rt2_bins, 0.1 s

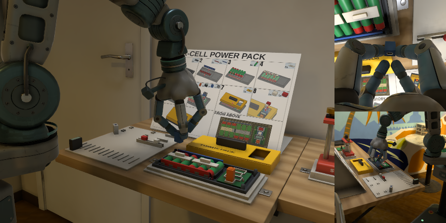R 458 -353 874, 20 -12 -97, 94 29 16, 21, tips 0 -25 156, 23 0 156, 0 15 153, -15 0 152. Base. Camera -248 -485 1095, 94 23 -24, 24 -97 2

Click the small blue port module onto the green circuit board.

0 117 112 128 128 129 134 245 128 128 128 128 128 128 128 128 128 128 128 128 128 128 128
